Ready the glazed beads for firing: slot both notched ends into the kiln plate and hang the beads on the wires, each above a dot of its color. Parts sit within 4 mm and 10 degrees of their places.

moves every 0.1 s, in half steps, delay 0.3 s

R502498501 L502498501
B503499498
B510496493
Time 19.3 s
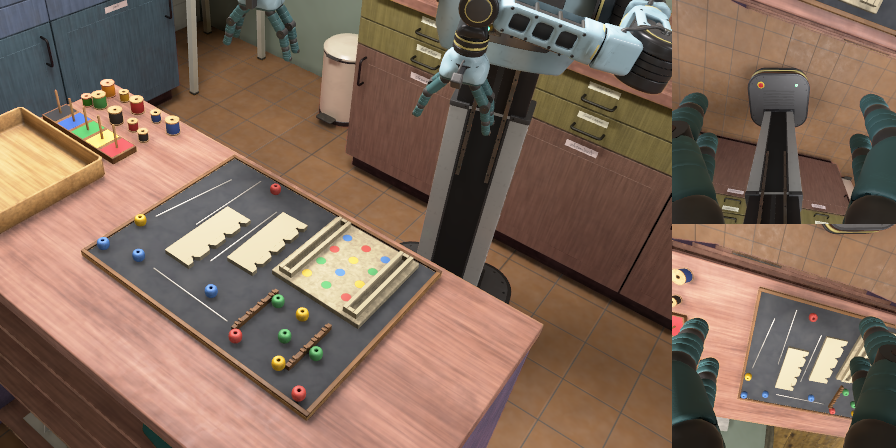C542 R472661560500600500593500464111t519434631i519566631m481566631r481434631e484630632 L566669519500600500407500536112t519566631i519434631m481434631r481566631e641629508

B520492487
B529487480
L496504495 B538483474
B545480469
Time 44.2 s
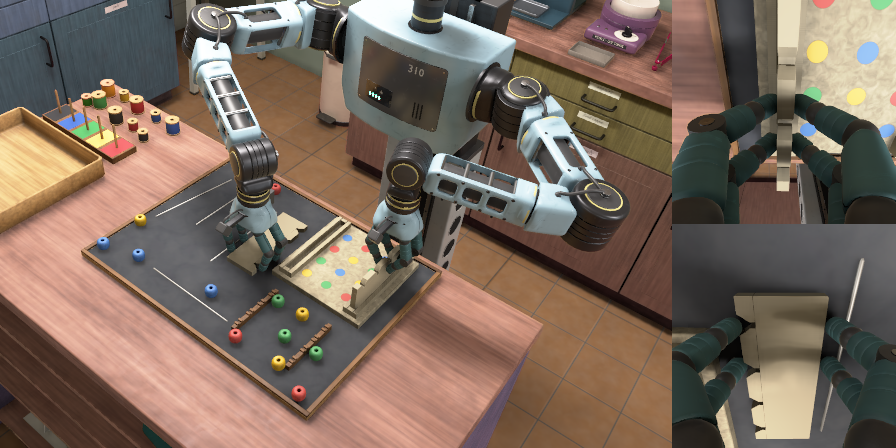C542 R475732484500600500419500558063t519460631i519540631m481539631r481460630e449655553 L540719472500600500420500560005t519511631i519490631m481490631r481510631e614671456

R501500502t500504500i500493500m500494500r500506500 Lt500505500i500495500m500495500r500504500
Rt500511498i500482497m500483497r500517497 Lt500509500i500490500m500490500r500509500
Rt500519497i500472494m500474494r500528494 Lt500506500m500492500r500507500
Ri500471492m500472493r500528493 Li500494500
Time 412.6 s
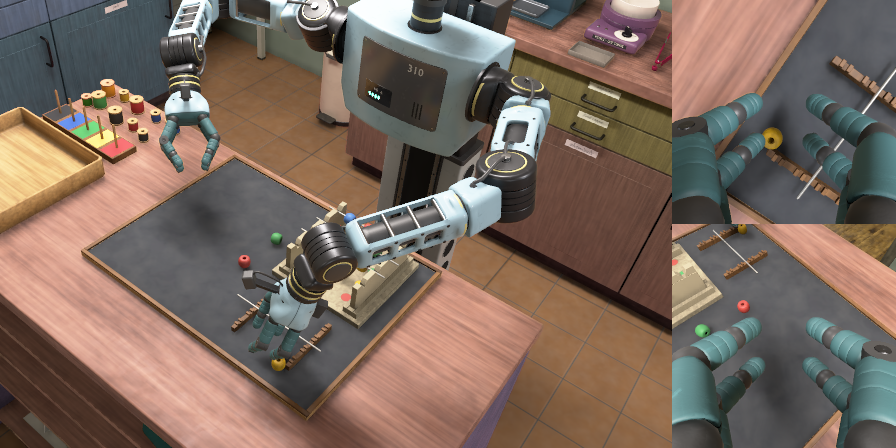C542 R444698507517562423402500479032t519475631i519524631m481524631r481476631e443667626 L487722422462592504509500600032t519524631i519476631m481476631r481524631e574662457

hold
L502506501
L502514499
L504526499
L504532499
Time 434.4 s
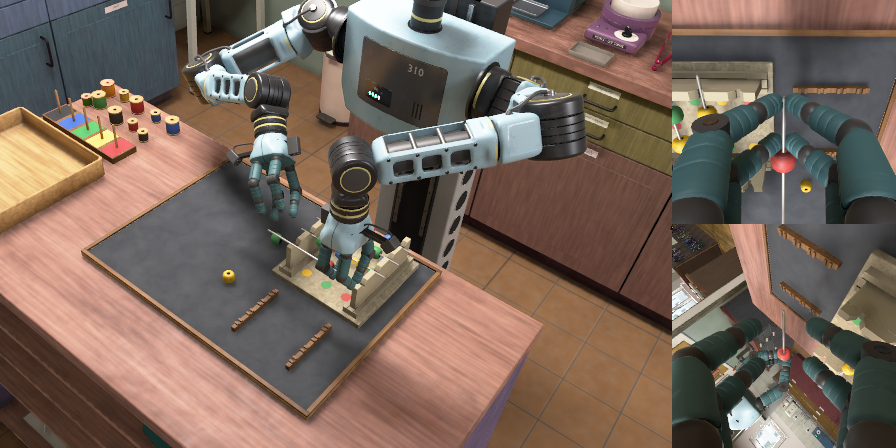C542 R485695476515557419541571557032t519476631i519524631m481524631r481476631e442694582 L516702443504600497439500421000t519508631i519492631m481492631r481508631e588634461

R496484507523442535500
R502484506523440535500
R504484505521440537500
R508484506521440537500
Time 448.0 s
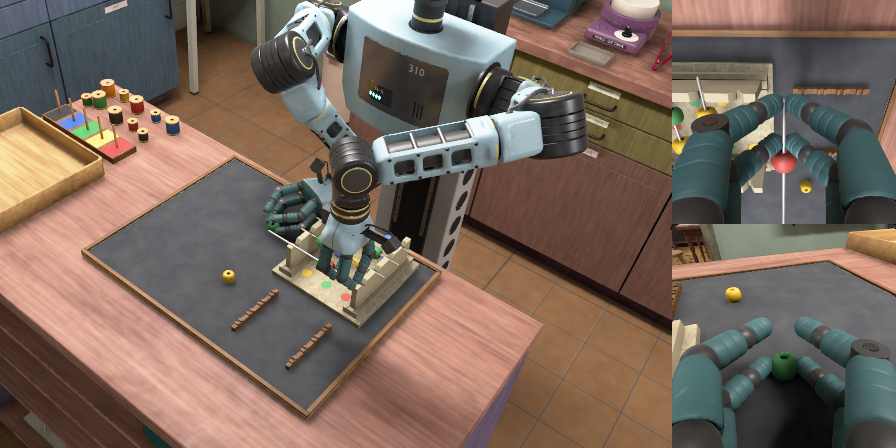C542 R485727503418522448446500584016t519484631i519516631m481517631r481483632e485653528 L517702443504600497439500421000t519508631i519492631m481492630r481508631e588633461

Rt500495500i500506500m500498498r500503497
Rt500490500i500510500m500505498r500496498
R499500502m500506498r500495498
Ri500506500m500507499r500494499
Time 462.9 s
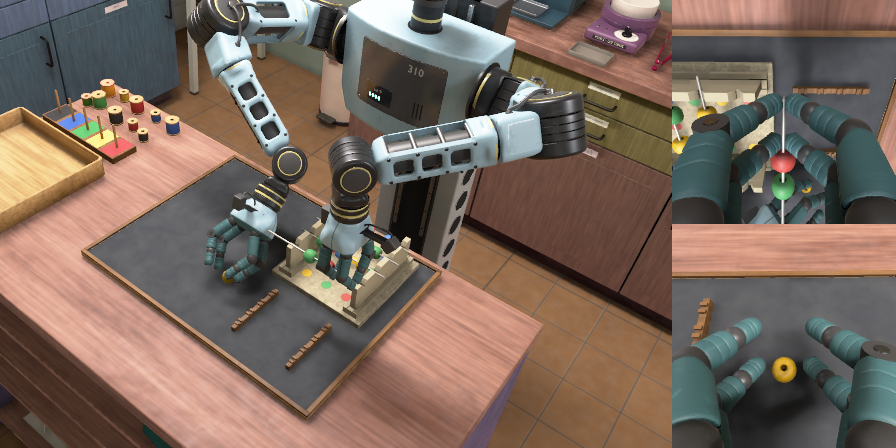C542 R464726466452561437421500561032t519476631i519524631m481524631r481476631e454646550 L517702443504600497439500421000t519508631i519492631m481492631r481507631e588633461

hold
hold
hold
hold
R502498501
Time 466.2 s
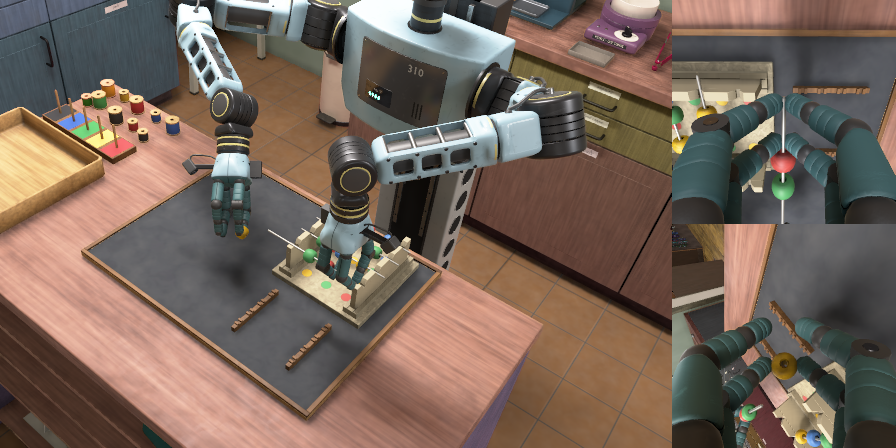C542 R466708475506565424514574565016t519483631i519516631m481518631r481483632e436654585 L516702443504600497439500421000t519508631i519492631m481492631r481507631e588633461

R519498494494508479500e500510494
R513498496497504488500e500502494
Rm500493498r500505498
Rr500506498
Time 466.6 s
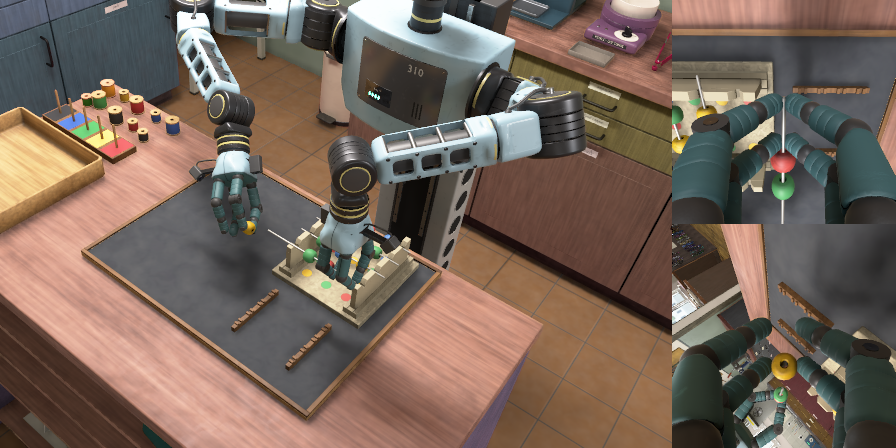C542 R470706474514557419541571557016t519483631i519516631m481518631r481483631e435660589 L516702443504600497439500421000t519508631i519492631m481492631r481507631e588633461

R502500501
Rm500493498
hold
Rm500492498
R503498503
R507494504
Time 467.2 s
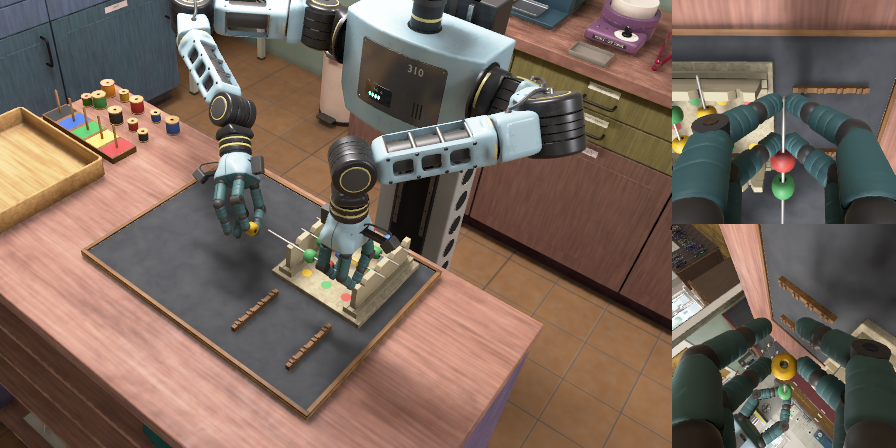C542 R471707474515556418543571556016t519483631i519516631m481517631r481483631e435660589 L516702443504600497439500421000t519508631i519492631m481492631r481507631e588633461

R512492505r500507499
R518488503499500498500
R521488500
R524490497m500492497
R525494493
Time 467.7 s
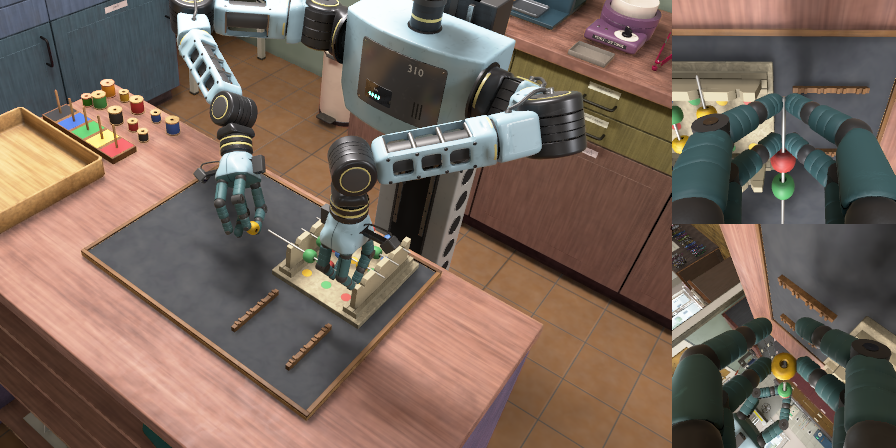C542 R472706474515556418543571556016t519483631i519516631m481517631r481483631e435660589 L516702443504600497439500421000t519508631i519492631m481492631r481507631e588633461

R524496489r500508497
R525498484m500492497
R528498481
R536498475r500508497
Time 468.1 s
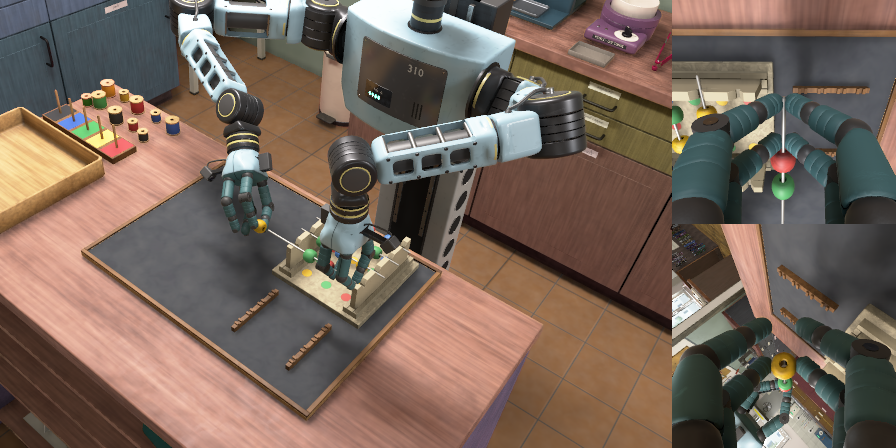C542 R475704473515556418544570556016t519483631i519516631m481517631r481482632e435660586 L516702443504600497439500421000t519508631i519492631m481492631r481507631e588633461

R545500470m500491497
R550500464e511504445
R548498465r500509497e515502444 Lt500495498i500506498
R540498474e514498454
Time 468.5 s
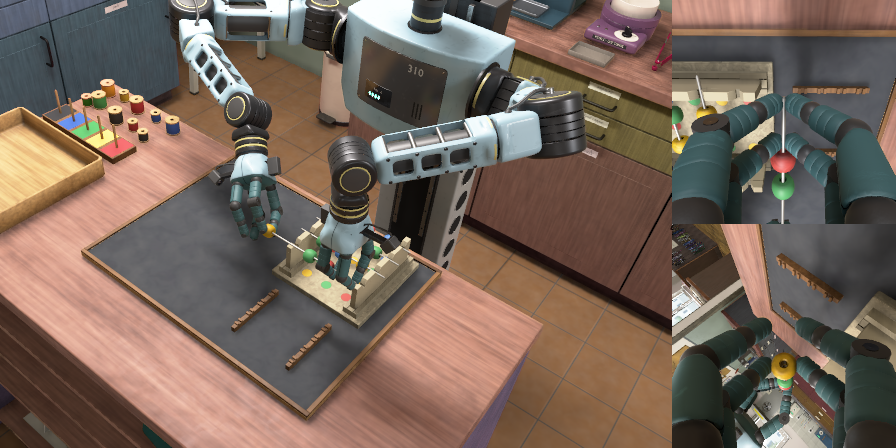C542 R480704470515556418544570556016t519483631i519516631m481517631r481483631e436662580 L516702443504600497439500421000t519508631i519492631m481492631r481507631e588633461

R528500483
R516498491
Rr500509496
Rm500490497
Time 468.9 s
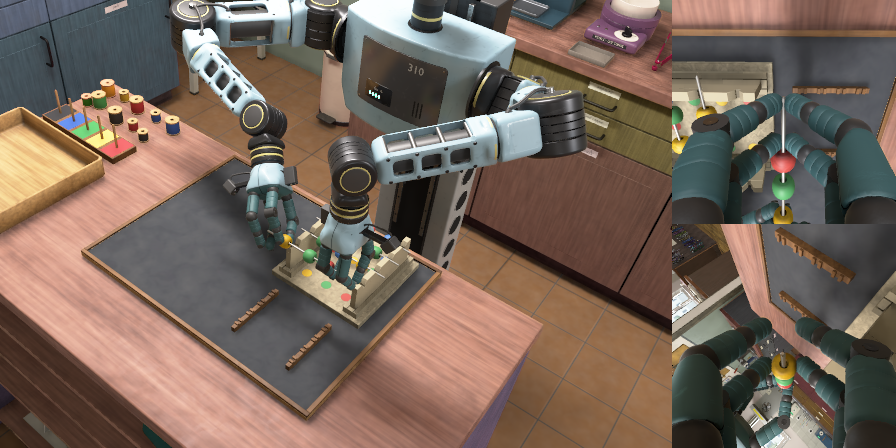C542 R487705464515556418544570556016t519483631i519516631m481517631r481483631e438662573 L516702443504600497439500421000t519507631i519492631m481492631r481507631e588633461

hold
hold
Rr500509497
Rt500492500i500508500m500499497r500500498
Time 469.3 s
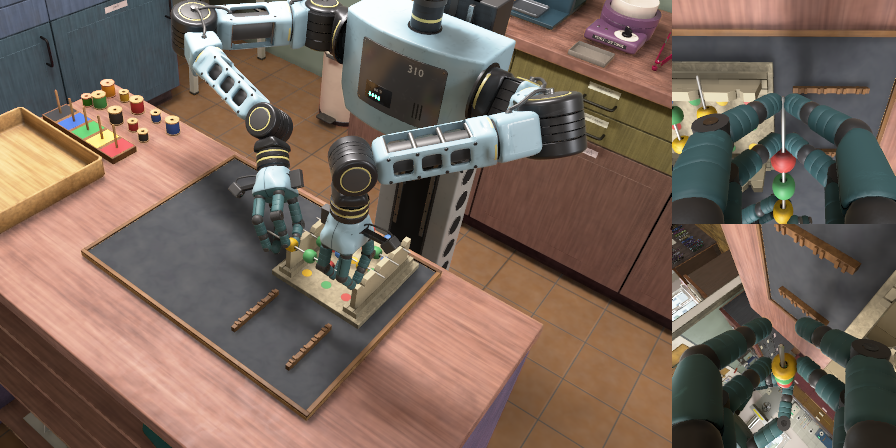C542 R489704463515556418544570556016t519483631i519516631m481517631r481483631e439662571 L516702443504600497439500421000t519507631i519491631m481492631r481507631e588634461

Rm500500497r500499498
Rm500501498r500498499
Rm500502499r500498499
Rm500503500r500497500
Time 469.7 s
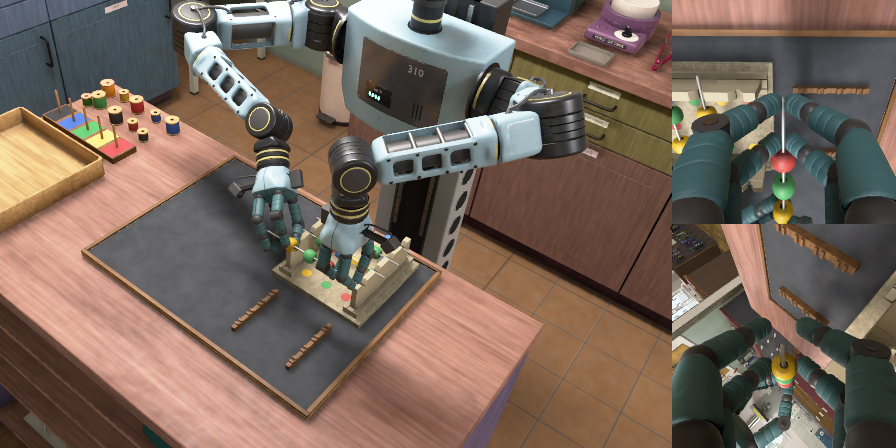C542 R489704463515556418544570556019t519482631i519518631m481517631r481483631e438662571 L516702443504600497439500421000t519507631i519491631m481492631r481507631e588634461

Rm500504501r500496501
Rm500504502r500496502
R503498503m500504502
R502496508r500498501
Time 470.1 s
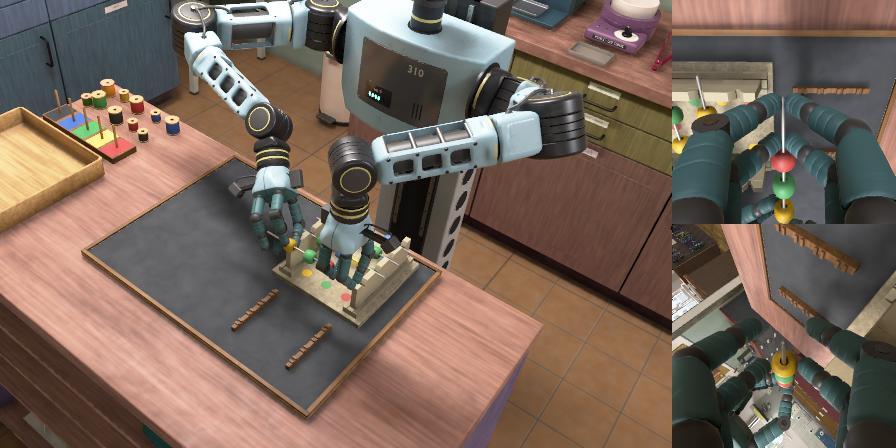C542 R489704463515556418544570556032t519476631i519524631m481520629r481480629e438662571 L516702443504600497439500421000t519507631i519491631m481492631r481507631e588634461

R500492515
R495486524
R487480535
R479476548
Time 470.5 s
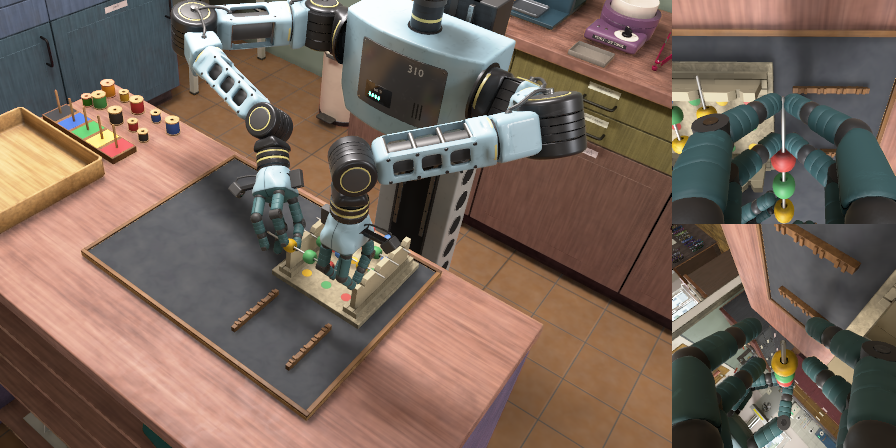C542 R489704463515556418544570556032t519476631i519524631m481524631r481476631e438662571 L516702443504600497439500421000t519507631i519491631m481492631r481507631e588634461

R467472560
R458472569 L504502505501500498500
R449474573e489480597 L507508510507500494500
R448476572 L514518519514500490500
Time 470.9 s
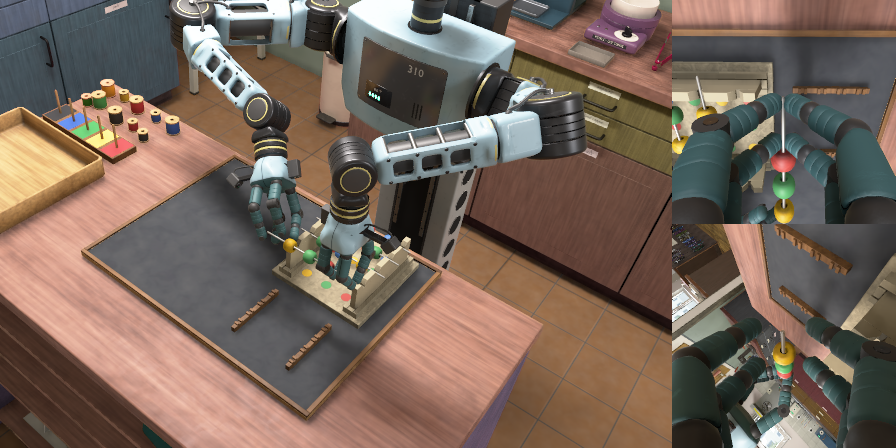C542 R486701469515555418544571556032t519476631i519524631m481524631r481476631e436660580 L516702443504600497439500421000t519507631i519491631m481492631r481507631e588634461

R452480564 L523530529521500486500
R461484553 L530540537524500483500
R472490539 L532542538526500482500
R480492525 L532538537523500485500
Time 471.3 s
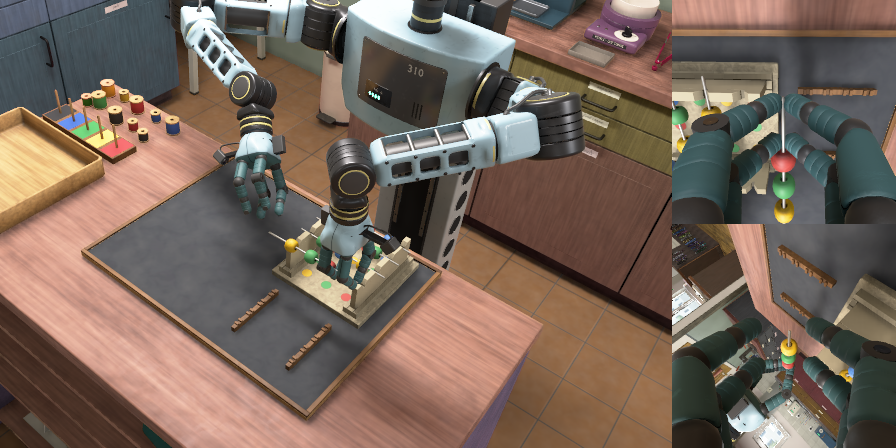C542 R479697480515555418544571556032t519475631i519524631m481524631r481476631e435658592 L517703444507600500439504421000t519507631i519491631m481492631r481507631e587634461

R491496513 L525530528516500489500
L518520520
hold
L506502505502500499500
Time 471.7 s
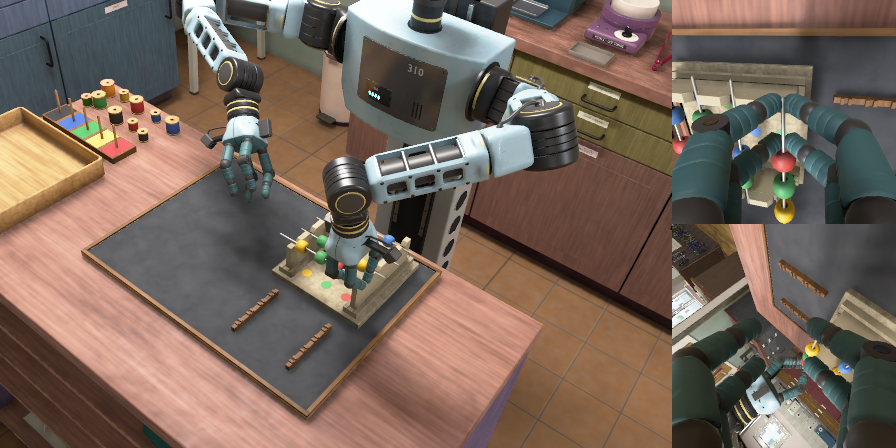C542 R473695487515555418544571556032t519475631i519524631m481524631r481476631e435658603 L523711451517597515440523423000t519507631i519491631m481492631r481507631e586639459

hold
hold
hold
L501504502
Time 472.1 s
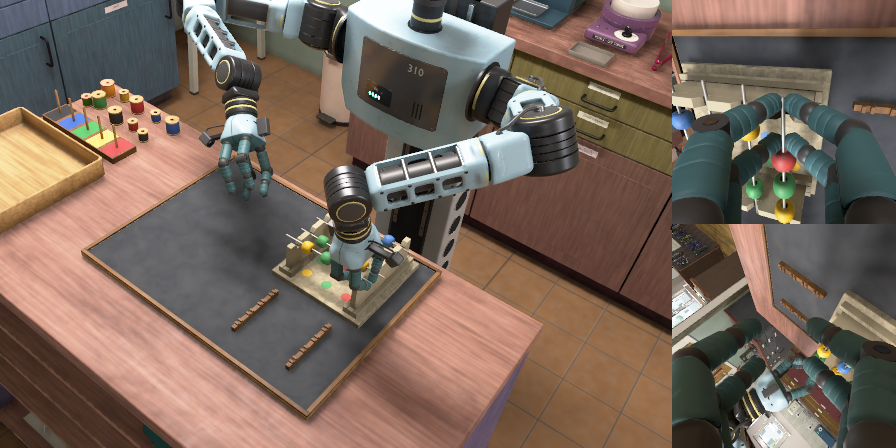C542 R472695487515556418544570556032t519475631i519524631m481524631r481476631e435658603 L524712453519597518441526424000t519507631i519491631m481492631r481507631e586639459

L501508502
L501514502501502502500
L502518501
L502518501
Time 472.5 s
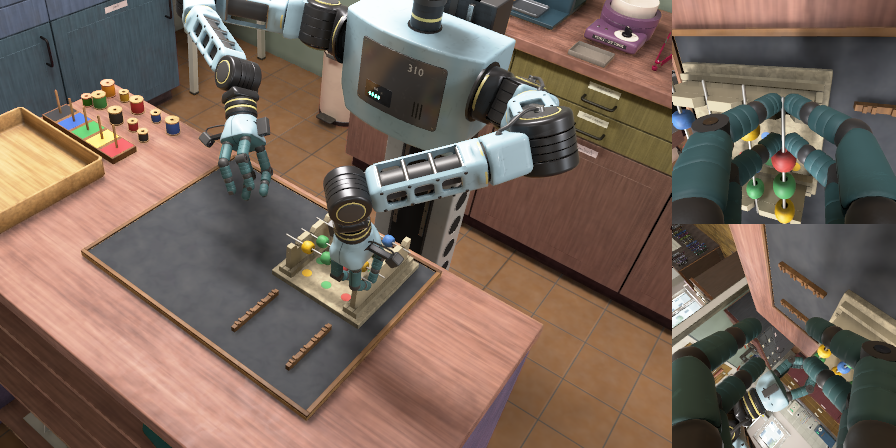C542 R472695487515556418544570556032t519475631i519524631m481524631r481476631e435658603 L524713453519596518441526424000t519507631i519491631m481492631r481507631e586640458

L502516501
L502512501
L502508501t500496498i500508496
L502504501
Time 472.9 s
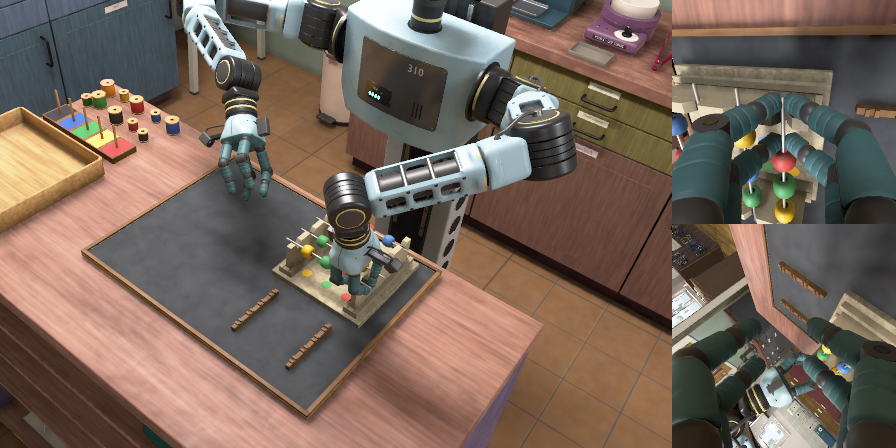C542 R472695487515556418544570556032t519475631i519524631m481524631r481476631e435658603 L524716453519596518440526424000t519507631i519491631m481492631r481507631e586641458

hold
hold
hold
hold
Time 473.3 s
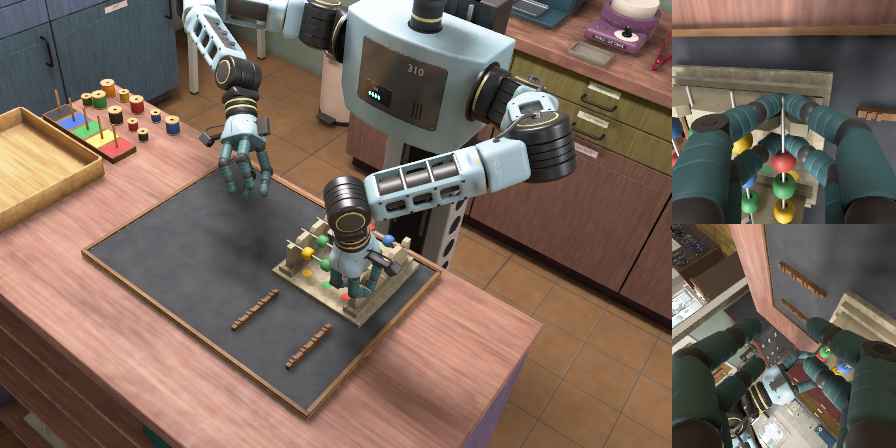C542 R472695488515556418544570556032t519475631i519524631m481524631r481476631e435658603 L524717453519597518440526424000t519507631i519492631m481492631r481507631e586642458

L501500502500502500500t500498499i500504498m500503498r500497498
Lt500499500i500501500m500501500r500499500
Lt500502500i500498500m500498500r500502500
L502498499t500504500i500496500m500496500r500504500
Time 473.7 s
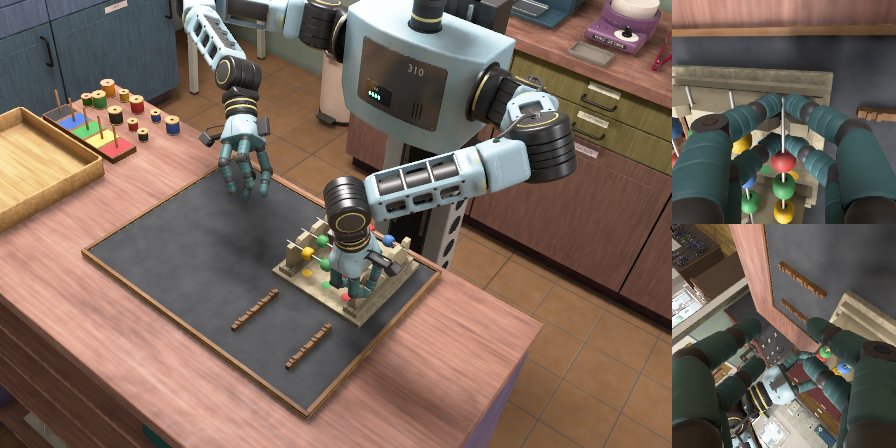C542 R472695487515556418544570556032t519475631i519524631m481524631r481476631e435658603 L524717453519597518440526424000t519507631i519491631m481492631r481508631e586642458

L502490499501500502500t500510500i500491500m500491500r500510500
L501480498503498503500t500514500i500487500m500487500r500514500
L501466498506496507500t500511500i500490500m500490500r500511500
L501454496507494510500
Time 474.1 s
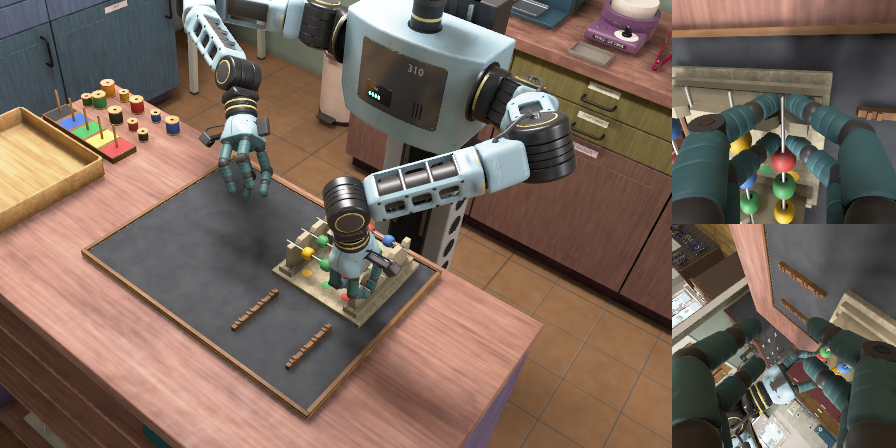C542 R472695487515556418544570556032t519475631i519524631m481524631r481476631e435658603 L524717453519596518439526425006t519510631i519489631m481489631r481510631e586642458

L492452500513492517500
L480458510517490524500
L465474523527488534500
L456490534530486539500e528524490
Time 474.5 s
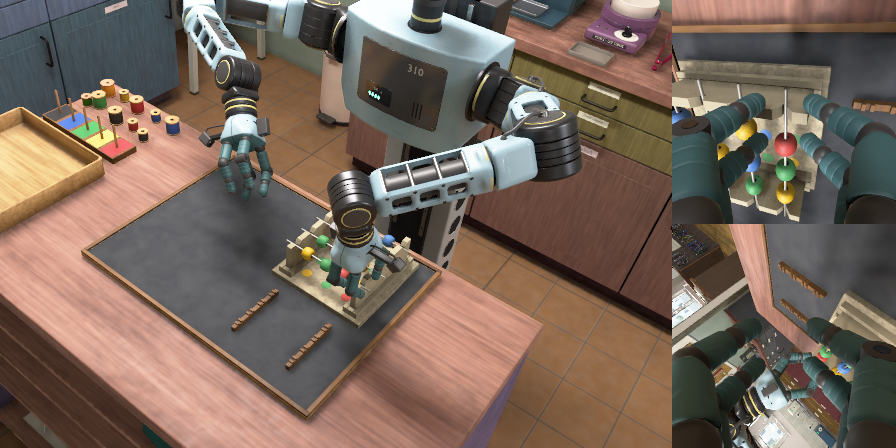C542 R472695487515556418544570556032t519475631i519524631m481524631r481476631e435658603 L524711453513597523440526424029t519523631i519478631m481478631r481522631e589640458

L457510538530486537500e524530489
L466524533523488529500
L480536525514492519500
L492538517
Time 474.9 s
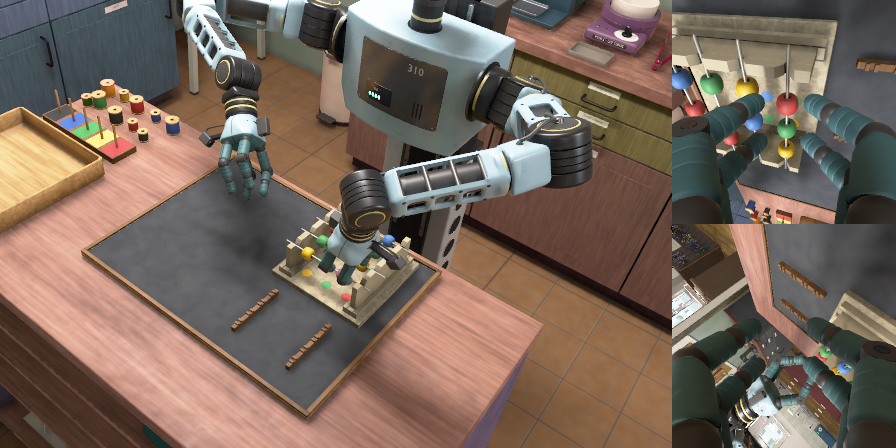C542 R472695487515556418544570556032t519475631i519524631m481524631r481476631e435658603 L516708457492592537441526424029t519523631i519477631m481478631r481523631e594644456

L501532510
L502520506
L503510503
hold
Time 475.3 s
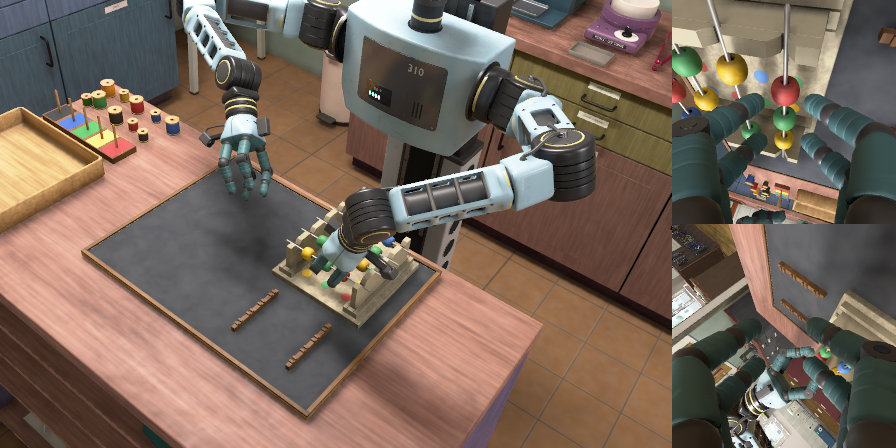C542 R472695487515556418544570556032t519475631i519524631m481524631r481476631e435658603 L514714461484589543441526423029t519523631i519477631m481478631r481523631e595648455

L502502501
hold
hold
hold
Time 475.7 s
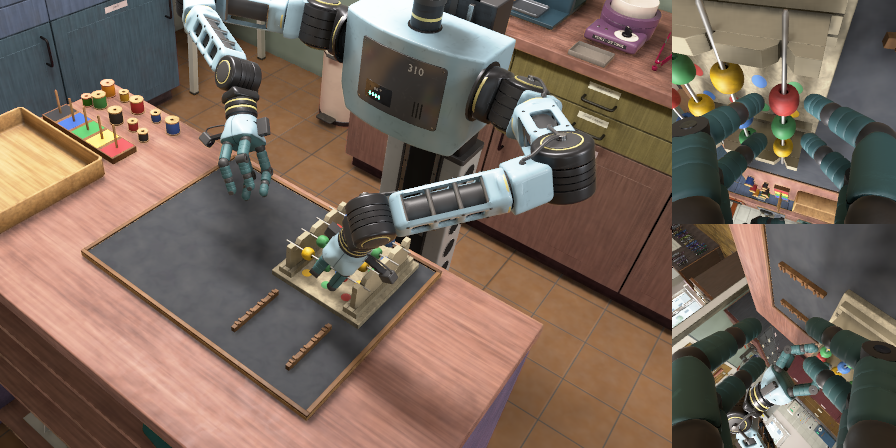C542 R472695487515556418544570556032t519475631i519524631m481524631r481476631e435658603 L514715461483589543441526423029t519523631i519477631m481478631r481523631e595648455

Lt500495500i500505500m500505500r500495500
L502498501500502500500
Lt500495500i500505500r500495500
Lt500497499i500505498m500505498r500495498
L502498501t500495498i500509497m500508497r500492497
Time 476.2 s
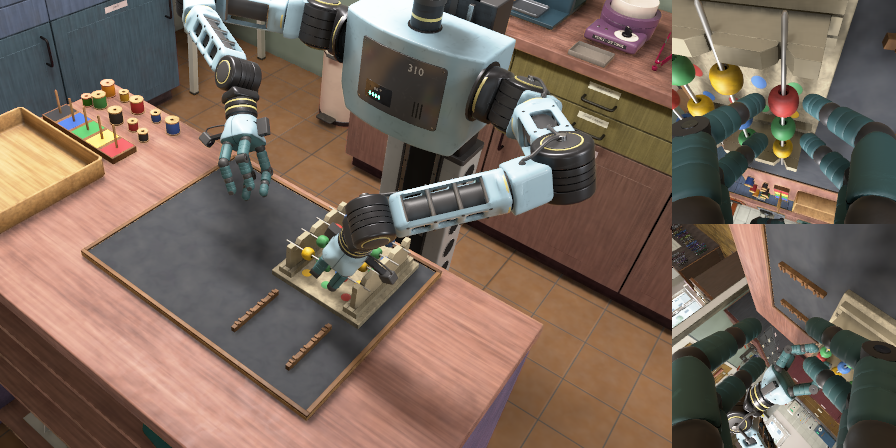C542 R472695487515556418544570556032t519475631i519524631m481524631r481476631e435658603 L514716461483589543441526423025t519520631i519479631m481480631r481521631e595648455

L506498498500498500500
L511498495t500495499r500494499
L514498492t500495499i500508498
L514500492
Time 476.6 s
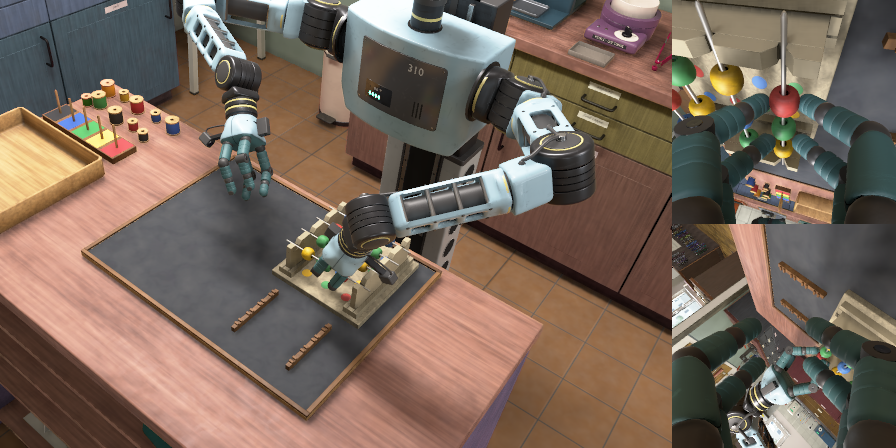C542 R472695487515556418544570556032t519475631i519524631m481524631r481476631e435658603 L514715461484589543441526424019t519518631i519482631m481487629r481514629e595648455

L511500495m500501500
hold
Lt500496499i500506498m500499501r500502500
Lt500497499i500505498m500498501r500503500
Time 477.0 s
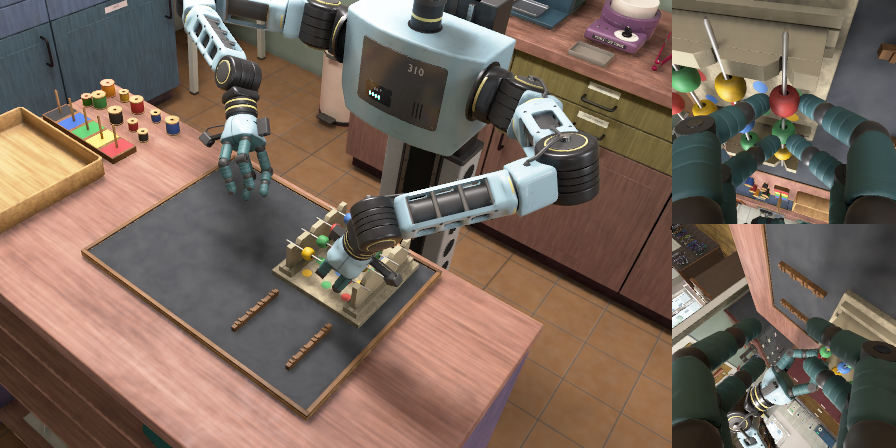C542 R472695487515556418544570556032t519475631i519524631m481524631r481476631e435658603 L516715459483589543441526423019t519517631i519482631m481490628r481509629e597648455

Lt500498499i500504499m500497501r500504501
Lm500497501
Lt500496499i500507498m500501500r500499500
Lt500498500i500504499m500501500r500499500
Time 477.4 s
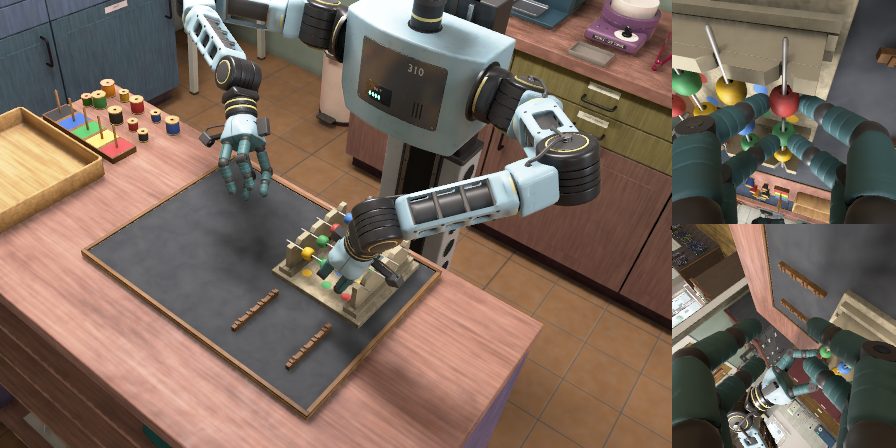C542 R472695487515556418544570556032t519475631i519524631m481524631r481476631e435658603 L516715459484589543441526423020t519518631i519482631m481489629r481511629e597649455

Lt500500501i500500499
L502500501500502500500t500502500i500497500m500498500r500502500
Lt500504500i500495500m500495500r500505500
L501496502
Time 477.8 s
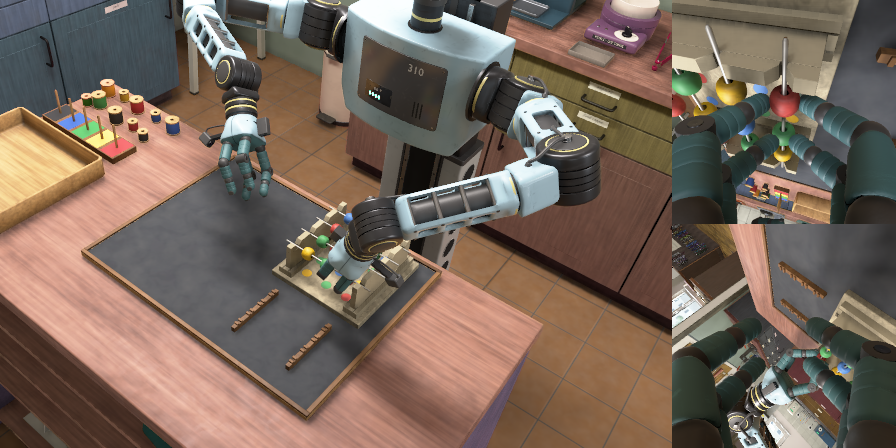C542 R472695487515556418544570556032t519475631i519524631m481524631r481476631e435658603 L516715459484589543441526423021t519519631i519482631m481489629r481512629e597648455

L500488500i500498500m500494500r500506500
L502478499500498500500m500494501r500505501
L503466495r500505501
L513456488m500496501r500504501
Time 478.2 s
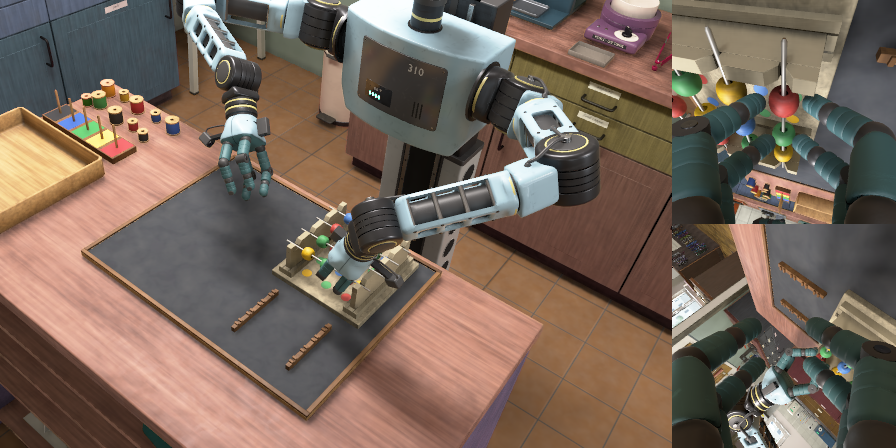C542 R472695487515556418544570556032t519475631i519524631m481524631r481476631e435658603 L516715459484589543441526424028t519522631i519478631m481485629r481516629e597649455

L528450475m500497501
L546450464
L561454453
L561462453
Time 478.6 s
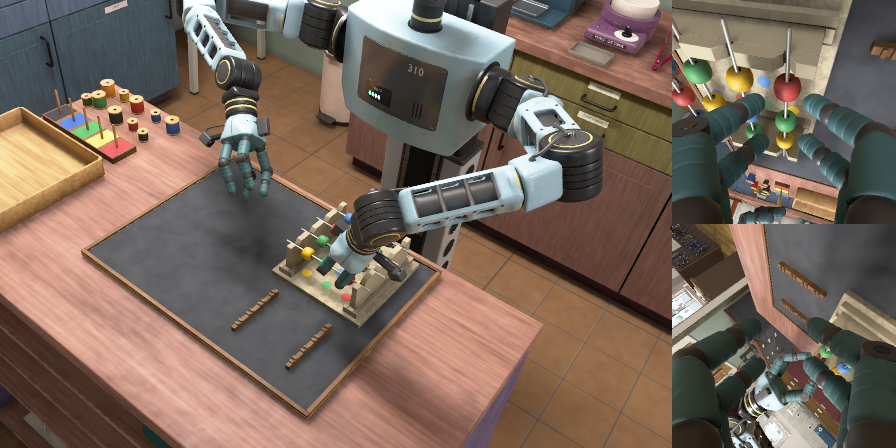C542 R472695487515556418544570556032t519475631i519524631m481524631r481476631e435658603 L518709457483589543441526423029t519522631i519478631m481479630r481521630e599647455

L553474461
L536484475
hold
L508496498
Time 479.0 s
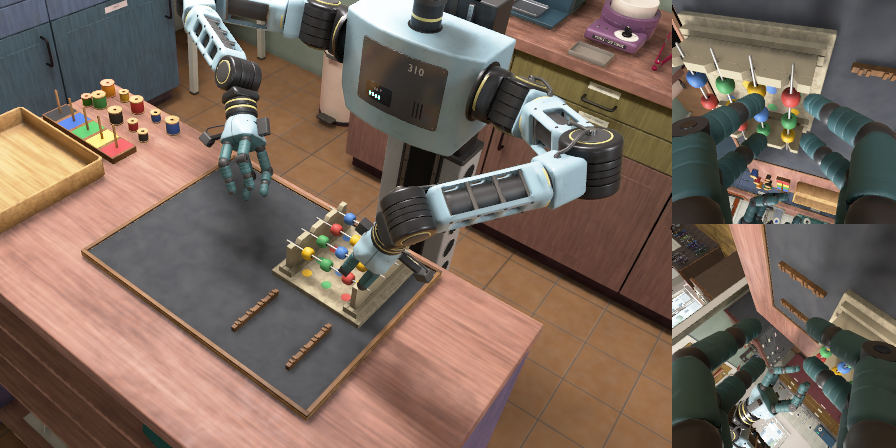C542 R473695487515556418544570556032t519475631i519524631m481524631r481476631e435658603 L527702449483589543441526423029t519522631i519478631m481478631r481522631e607646456

L502498501
hold
hold
L491502511e488490501
L479506521e481492499
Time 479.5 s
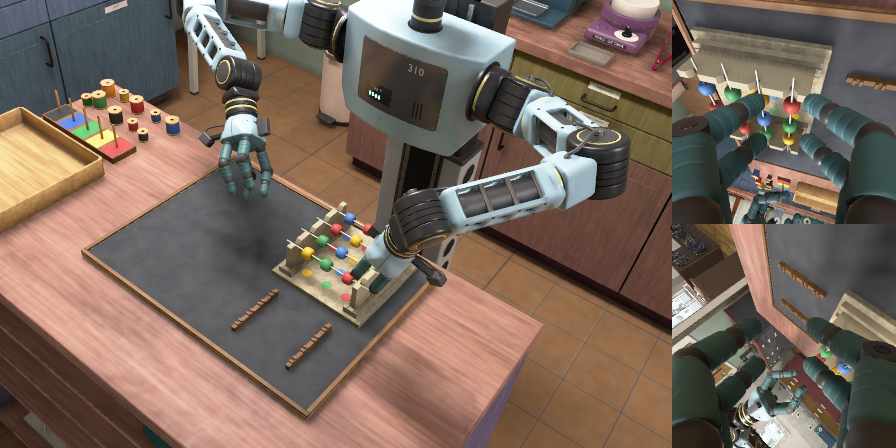C542 R472695487515556418544570556032t519475631i519524631m481524631r481476631e435658603 L529701447484589543441526423029t519522631i519478631m481478631r481522631e608646456

L456512536498500501500e466492498
L439516549
L422522562
L416524570499500502500
L420528567
